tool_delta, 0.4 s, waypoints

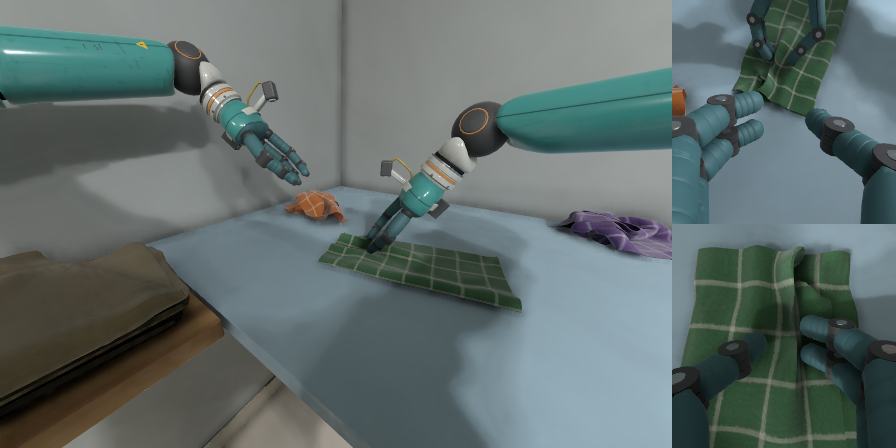R 76 190 382, -54 82 17, 31 0 95, 24, tips 0 -21 145, 12 20 147, -12 20 147. L -74 68 400, 71 70 -12, -12 -5 -99, 30, tips 0 24 145, 12 -23 147, -12 -22 147. Base. Head 10 22. Camera 173, 0 38 93, 100 0 0

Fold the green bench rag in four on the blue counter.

R500500500500500500486t500508500i500492500m500492500 L500500500500500500499t500500501i500500500m500500500
